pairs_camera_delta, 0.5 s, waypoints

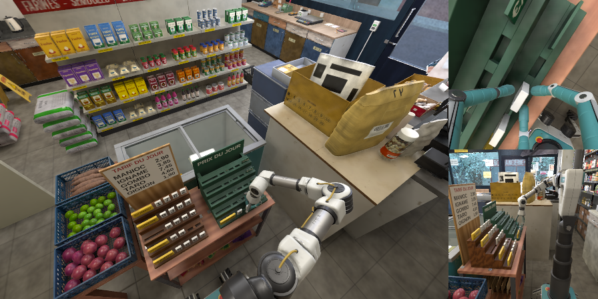R 160 371 1181, -6 61 79, 51 70 -50, 28, tips 0 -22 200, 16 11 200, -17 11 200. Base. Camera 1185, 0 -65 -76

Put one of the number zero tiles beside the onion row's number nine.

position x=-44 y=-10 z=-62 rotation rx=+0.1 ry=+0.0 rz=+0.0 grip=+1 thumb thumb_x=+0 thumb_y=+1 thumb_z=+0 index index_x=+2 index_y=+0 index_z=+0 middle middle_x=-1 middle_y=-1 middle_z=-1 | base forward=+0 left=+1 turn_left=+0.0
